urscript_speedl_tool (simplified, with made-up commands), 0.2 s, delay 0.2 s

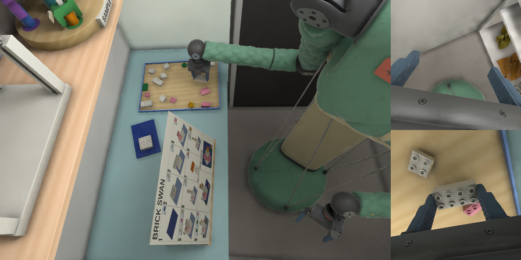R -75 990 753, 0 100 0, 97 0 -22, 62. L 374 1059 -1, -32 86 -39, -78 0 63, 110. Base. Camera 1049, -10 91 41, 99 11 0

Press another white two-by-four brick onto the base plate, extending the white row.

right: speedl(in_tool([-0.186, -0.135, -0.007, 0.01, -0.03, -0.26]), a=5)
right: rq_move(134)
left: speedl(in_tool([0.000, 0.000, 0.000, 0.00, 0.00, 0.00]), a=5)
left: rq_move(0)
set_base([0.000, 0.000, 0.00])
